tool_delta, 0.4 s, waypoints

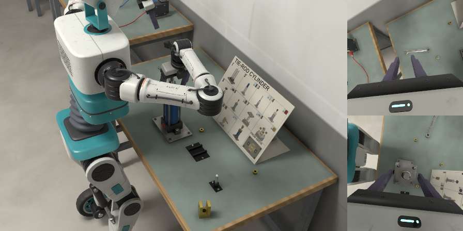R 2 1045 1399, -14 95 28, 89 0 46, 92. L -85 969 1840, 24 94 24, 28 17 -94, 42. Base. Camera 1278, 0 65 76, 100 -1 0

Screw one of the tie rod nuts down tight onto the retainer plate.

R522500433 L535578549492502515503 B500500500
